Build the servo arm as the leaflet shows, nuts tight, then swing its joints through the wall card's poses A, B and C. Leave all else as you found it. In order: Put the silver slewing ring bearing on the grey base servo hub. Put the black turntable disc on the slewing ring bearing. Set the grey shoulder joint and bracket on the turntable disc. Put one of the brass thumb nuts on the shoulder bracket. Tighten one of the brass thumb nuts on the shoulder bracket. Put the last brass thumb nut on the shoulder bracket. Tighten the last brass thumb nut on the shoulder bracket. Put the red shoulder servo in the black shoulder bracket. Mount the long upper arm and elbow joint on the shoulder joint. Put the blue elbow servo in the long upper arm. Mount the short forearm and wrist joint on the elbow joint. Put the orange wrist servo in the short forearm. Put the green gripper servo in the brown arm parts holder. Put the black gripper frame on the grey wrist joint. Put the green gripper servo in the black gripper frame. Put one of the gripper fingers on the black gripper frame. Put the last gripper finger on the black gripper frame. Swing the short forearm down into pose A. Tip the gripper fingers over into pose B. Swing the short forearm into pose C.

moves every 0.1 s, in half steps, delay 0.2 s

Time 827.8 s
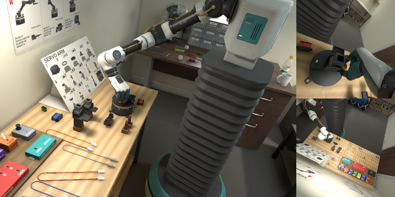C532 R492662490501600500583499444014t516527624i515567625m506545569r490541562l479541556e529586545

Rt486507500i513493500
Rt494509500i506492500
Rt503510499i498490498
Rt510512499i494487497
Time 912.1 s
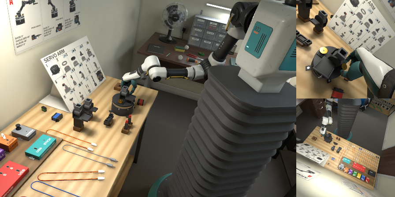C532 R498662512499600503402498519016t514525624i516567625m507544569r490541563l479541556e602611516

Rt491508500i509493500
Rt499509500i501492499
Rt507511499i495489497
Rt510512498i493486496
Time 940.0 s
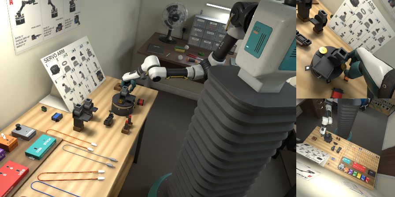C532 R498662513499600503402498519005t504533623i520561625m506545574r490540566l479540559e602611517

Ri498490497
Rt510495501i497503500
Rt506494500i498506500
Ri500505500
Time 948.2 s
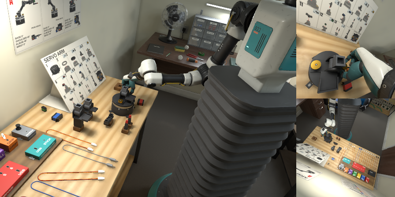C532 R498662512500600500425500566018t515524624i515570625m506543574r490540566l479539559e598614504

R502498499500464500500
R502498499500462500500
R500496500500460500500
R500496500500460500500
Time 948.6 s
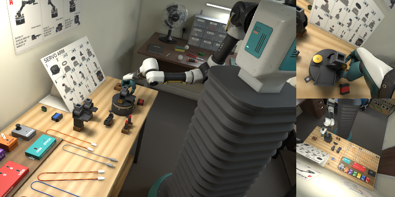C532 R498662512500600500412500547018t515524624i515570625m506543574r490540566l478539559e600613510

R500496498500466500500
R500498498500474500500
R499496498500484500500
hold
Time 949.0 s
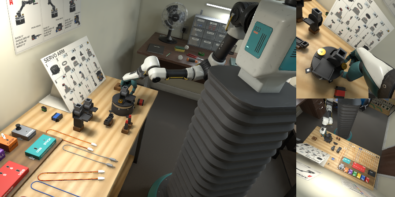C532 R498662512500600501403500525018t515524624i515570625m506543574r490540566l478539559e602611516

R500498498
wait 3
Rt500504500i500496500
Rt500511500i500489500
Rt500511500i500489500
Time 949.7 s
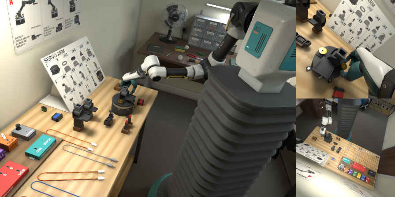C532 R498662512500600501403500522017t515524624i515570625m506543574r490540566l478539559e602611517

Rt500501500i500498500
Rt502509497i502491497m500500499r500500498l501500499
Rt503519493i504481492m500500497r500500497l501500497
Rt503525490i504476489
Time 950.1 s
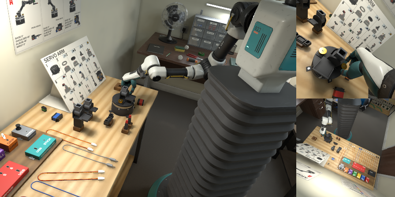C532 R498662512500600501403500522011t514528625i515565626m506543574r490540566l478539559e602611517

R500496498500506500500t503524491i503477490m500500497r500500497l501500497
R501496496500514500500t504526490i504475490m500500497r500500497
R501496496500520500500t504525491m500500497r500500497l500500498
R499496496500520500500m500500497r500500497l500500498
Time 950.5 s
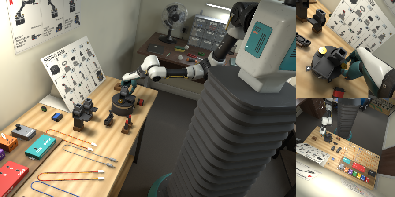C532 R498663513500600501403500525008t514530624i515563625m506543570r490540562l479539556e602611516

R499496496500520500500
R499496496500520500500t505525491m500500497r500501497l500501498
R499496496500520500500
R499496496500520500500t507525491m500500497
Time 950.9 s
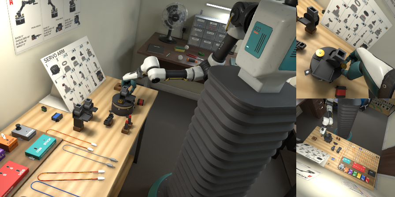C532 R498662513501600500408500540007t512531623i516563625m507543567r490540559l479540553e601612512

R499496496500520502500
R499496496500522502500m500501498r500501499l500501499
R499496496502522500500
R499496496502520500500t510525491i504477491m500501499
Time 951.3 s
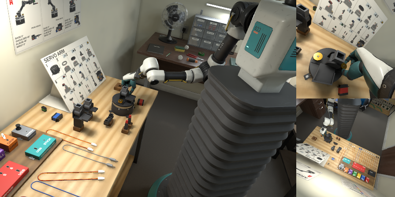C532 R499663513500600500415500552007t511531623i516562625m507544563r490541557l479541552e600613509

R499496496500520500500r499501499
R499496496500520500500
R498496493500520500500t511525491i500475490r499501499
R496496493500520500500
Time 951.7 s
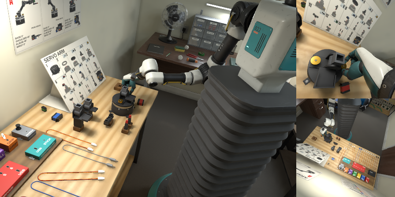C532 R499662513500600501422500562007t511532623i521562625m507545563r490542556l478541551e598613505

R497496495500514500500
Rt511525490i504477490r500501500
hold
hold
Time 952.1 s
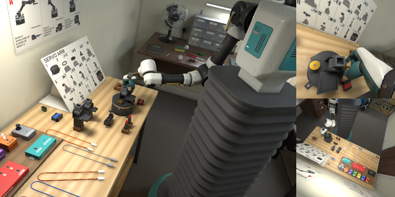C532 R499662513500600501429500570008t513531624i515563625m507545562r490543556l478541551e597614503

hold
Rt506515496i502487496
Rt500501500i500499500
Rt500498500i500502500
Rt500496500i500504500
Rt501494500i500505500m500500502r500499502l500499501
Rt502495500i500505500m500499506r500498503l500499503
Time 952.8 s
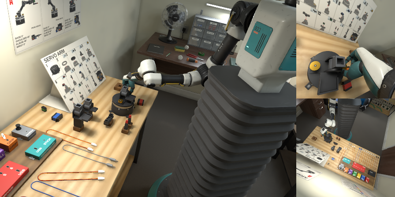C532 R498662512500600501429500570012t512528624i515565625m507545562r490543556l478541551e596614503

R500498498t502497500i500502500m500498507r500497504
Rm500499507r500499506l501499505
Rm500500506l501499504
Rm500500502r500499503l500500503
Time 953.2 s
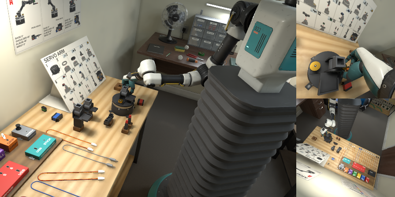C532 R498662512500600501429500570018t514524624i515570625m507543570r490540561l478540555e596614503

Rm500500502r500500502l500500502
Rm499501502r500500502
hold
Rl501500501
R500496498500494500500
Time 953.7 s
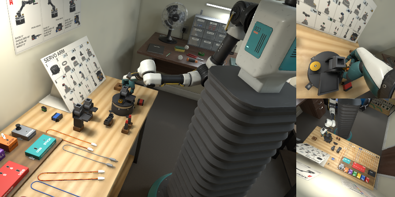C532 R498662512500600501429500570018t515523624i515569625m506544574r490540565l478539559e596614503

R500498498500488500500
R502498500500480500500
R502496500500474500500
R500496498500468502500
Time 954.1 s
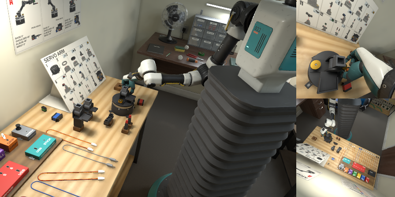C532 R498663512501600501424500565018t515523624i515570625m506544574r490540566l479539559e597614504

R500498498498466500500
R500496498498466500500
R500496498500466500500
R500498498500466502500
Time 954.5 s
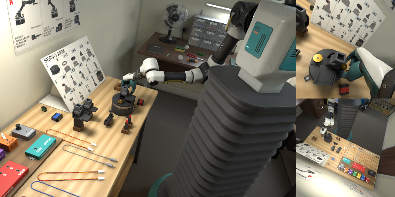C532 R498662512501600500411500546018t515523624i515570625m506544574r490540566l479539559e600613510

R500498498500470500500
R502498499500476500500
R500496498500484500500
R500496498500490500500
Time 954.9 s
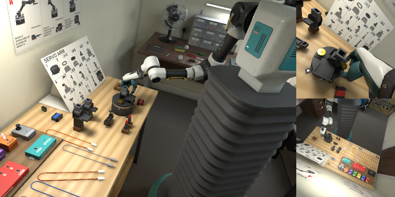C532 R498662512500600500404500526018t515523624i515570625m506544574r490540566l479539559e602611516

hold
hold
Rt501504500i500496500
Rt500511500i500489500
hold
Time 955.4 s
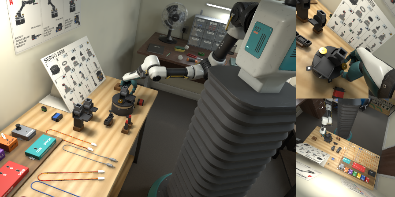C532 R498662512500600500402500522018t515523624i515569625m506544574r490540566l479539559e602611517

Rt500503500i500496500
Rt502508497i502491496m500500498r500500499l500500499
Rt502518493i503481492m500500497r500500497l500500497
Rt503524491i504475490
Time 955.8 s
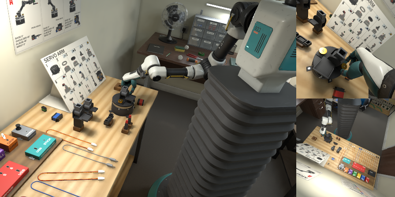C532 R498662512500600500402500522011t515528625i515565626m506544574r490540566l479539559e602611517

R500496498500508500500i504476490m500500497r500500497l501500497
R500496498500516502500t503525491i504475490m500500497r500500497l501501498
R500496498500520500500t503522493i504477492m500500497l501501498
R501496496500520500500t503518494i503482494m500500497r500500497l500500498
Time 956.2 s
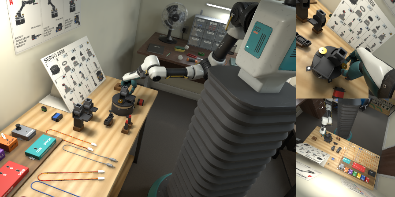C532 R498662513500600500404500527009t514530624i515563625m506544570r490540562l479540555e602611516

R501496496500520500500t504520493i504479492m500500497l500500498
R501496496500520500500t505523492i504476491m500500497r500501497l500500498
R500496498500520500500t505524491i504475490m500500497l500501498
R500496498500520500500m500500497r500501498
